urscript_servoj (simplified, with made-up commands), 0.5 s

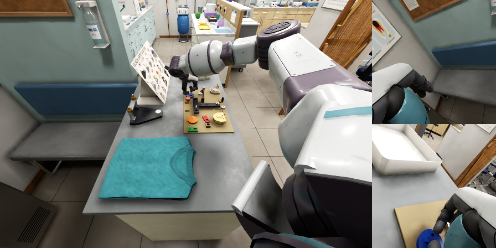R joints 119 64 -119 81 62 -83 119, 711 -678 32, 0 0 -100, -8 -100 0, 4, tips 24 40 133, 26 76 135, 9 54 93. L joints 106 39 -45 106 61 -111 49, 720 175 467, 1 0 -100, -100 0 -1, 119, tips 22 14 152, 30 -130 154, 6 -130 154. Torso joints 485. Base. Head -47 45. Camera 168 -59 571, 48 -51 -71, -73 -68 0
right: servoj([2.0744, 1.1182, -2.0847, 1.4095, 1.0838, -1.4486, 2.0709])
right: rq_move(245)
right: set_thumb([0.024, 0.040, 0.133])
right: set_index([0.026, 0.076, 0.135])
right: set_middle([0.009, 0.054, 0.093])
left: servoj([1.8552, 0.6730, -0.7847, 1.8483, 1.0604, -1.9294, 0.8479])
left: rq_move(0)
left: set_thumb([0.022, 0.014, 0.152])
left: set_index([0.030, -0.130, 0.154])
left: set_middle([0.006, -0.130, 0.154])
set_torso([0.485])
set_base([0.000, 0.000, 0.0000])
set_head([-0.8175, 0.7936])

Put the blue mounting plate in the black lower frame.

right: servoj([2.0438, 1.1084, -2.0806, 1.3936, 1.0783, -1.4254, 2.0831])
right: set_index([0.027, 0.076, 0.136])
set_base([0.000, 0.000, -0.0001])
